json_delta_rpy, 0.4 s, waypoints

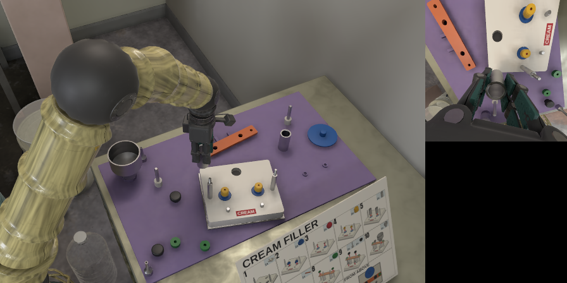R 633 -282 148, 0 1 -100, -89 -46 0, 29. Base. Camera 27 -761 1132, 51 38 -77, 59 -81 0

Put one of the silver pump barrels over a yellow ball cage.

{"arm": {"position": {"x": -17.9, "y": -78.8, "z": 17.3}, "rotation": {"roll": -0.2, "pitch": 0.0, "yaw": -1.2}, "grip": 0.18}}
